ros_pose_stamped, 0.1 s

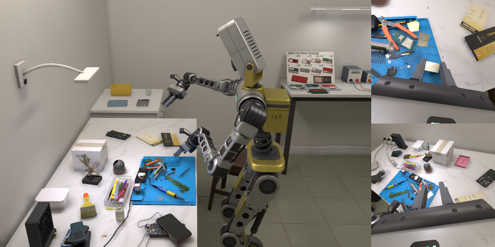R 491 -230 297, 61 55 -57, 67 -74 0, 30. L 411 -124 49, 67 -23 -71, -33 -94 0, 35. Base. Camera 188 1609 991, 9 -91 -40, -99 -10 0
right_pose: {position: {x: 0.4906, y: -0.2299, z: 0.2970}, orientation: {x: -0.827, y: -0.321, z: -0.432, w: 0.166}}
right_gripper: {position: 0.0300}
left_pose: {position: {x: 0.4111, y: -0.1236, z: 0.0491}, orientation: {x: 0.911, y: -0.155, z: 0.376, w: 0.064}}
left_gripper: {position: 0.0346}
base: {forward: 0.0000, left: 0.0000, turn_left: 0.000}

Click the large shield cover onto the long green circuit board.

left_pose: {position: {x: 0.4097, y: -0.1189, z: 0.0501}, orientation: {x: 0.913, y: -0.144, z: 0.377, w: 0.059}}
left_gripper: {position: 0.0316}
